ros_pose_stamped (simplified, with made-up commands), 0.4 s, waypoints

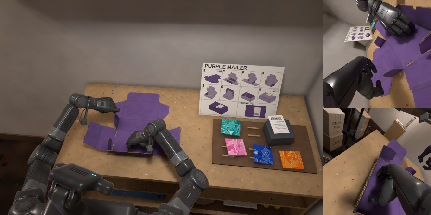R 495 -36 17, 0 0 -100, 1 100 0, 63, tips 16 8 124, 21 87 125, 4 84 125, -13 86 122, -28 88 109. L 659 133 107, 42 -1 -91, -12 99 -6, 14, tips 17 -26 106, 18 -65 107, 6 -43 74, -10 -40 65, -21 -39 59. Base. Camera -199 -300 1241, 62 11 -77, 12 -99 -5
right_pose: {position: {x: 0.4949, y: -0.0355, z: 0.0167}, orientation: {x: 0.003, y: 1.000, z: 0.001, w: 0.002}}
right_gripper: {position: 0.0625}
right_thumb: {thumb_x: 0.0161, thumb_y: 0.0082, thumb_z: 0.1240}
right_index: {index_x: 0.0210, index_y: 0.0874, index_z: 0.1250}
right_middle: {middle_x: 0.0038, middle_y: 0.0840, middle_z: 0.1245}
right_ring: {ring_x: -0.0125, ring_y: 0.0861, ring_z: 0.1218}
right_little: {little_x: -0.0278, little_y: 0.0881, little_z: 0.1089}
left_pose: {position: {x: 0.6590, y: 0.1335, z: 0.1074}, orientation: {x: -0.065, y: 0.975, z: -0.019, w: 0.213}}
left_gripper: {position: 0.0135}
left_thumb: {thumb_x: 0.0168, thumb_y: -0.0257, thumb_z: 0.1061}
left_index: {index_x: 0.0176, index_y: -0.0650, index_z: 0.1074}
left_middle: {middle_x: 0.0064, middle_y: -0.0435, middle_z: 0.0736}
left_ring: {ring_x: -0.0101, ring_y: -0.0400, ring_z: 0.0653}
left_little: {little_x: -0.0213, little_y: -0.0392, little_z: 0.0591}
base: {forward: 0.0000, left: 0.0000, turn_left: 0.000}

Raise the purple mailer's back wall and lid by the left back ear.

right_pose: {position: {x: 0.4937, y: -0.0400, z: 0.0002}, orientation: {x: 0.004, y: 1.000, z: -0.012, w: -0.001}}
right_gripper: {position: 0.0598}
right_thumb: {thumb_x: 0.0149, thumb_y: 0.0100, thumb_z: 0.1243}
right_index: {index_x: 0.0213, index_y: 0.0843, index_z: 0.1258}
right_middle: {middle_x: 0.0039, middle_y: 0.0849, middle_z: 0.1256}
right_ring: {ring_x: -0.0126, ring_y: 0.0860, ring_z: 0.1217}
left_pose: {position: {x: 0.6768, y: 0.1194, z: 0.0637}, orientation: {x: -0.038, y: 0.970, z: 0.007, w: 0.242}}
left_gripper: {position: 0.0131}
left_thumb: {thumb_x: 0.0173, thumb_y: -0.0275, thumb_z: 0.1056}
left_index: {index_x: 0.0176, index_y: -0.0666, index_z: 0.1076}
left_middle: {middle_x: 0.0063, middle_y: -0.0435, middle_z: 0.0742}
left_ring: {ring_x: -0.0101, ring_y: -0.0399, ring_z: 0.0657}
left_little: {little_x: -0.0213, little_y: -0.0394, little_z: 0.0601}
base: {forward: 0.0000, left: -0.0001, turn_left: 0.000}
